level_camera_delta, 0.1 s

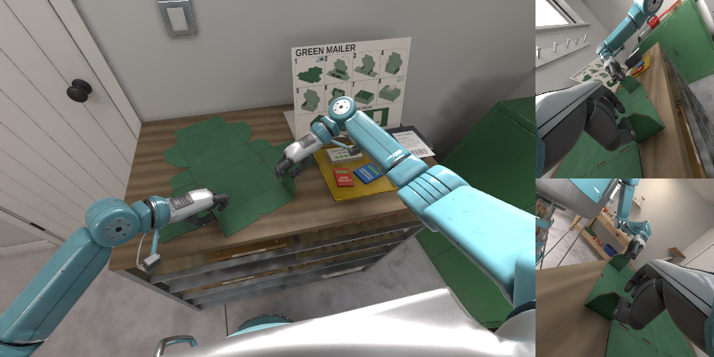R 55 483 378, -30 94 -15, -84 -34 -42, 5, tips 18 34 101, 17 65 108, 6 43 74. L -129 484 259, 27 94 21, -73 35 -59, 4, tips 17 -35 101, 18 -66 108, 6 -43 74. Base. Camera 546, 0 79 61, 100 0 0

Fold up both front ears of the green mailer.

R476502485491500518502t500497504i500500500m500500500 L522502516512500485503t501503504i500500500m500500501 B500500500
